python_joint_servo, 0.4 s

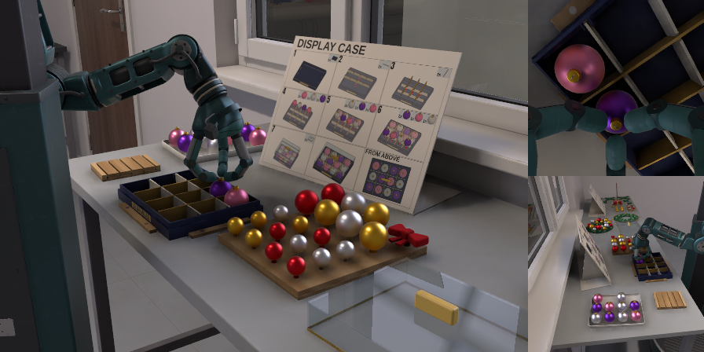R joints 87 2 107 -24 -77 -143, 51 -362 50, 0 0 -100, 59 81 0, 18, tips 0 -17 136, 15 9 136, -15 9 136. Torso joints 713. Base. Camera -1078 -404 449, 94 -3 -33, -4 -100 -3
arm.servo_j([1.526, 0.034, 1.873, -0.426, -1.347, -2.495])
arm.gripper.move(0.018)
arm.move_thumb(0.000, -0.017, 0.136)
arm.move_index(0.015, 0.009, 0.136)
arm.move_middle(-0.015, 0.009, 0.136)
torso.move(0.713)
base.move(0.000, 0.000, 0.000)

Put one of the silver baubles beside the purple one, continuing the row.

arm.servo_j([1.422, 0.058, 1.954, -0.468, -1.478, -2.459])
arm.gripper.move(0.019)
arm.move_thumb(0.000, -0.018, 0.136)
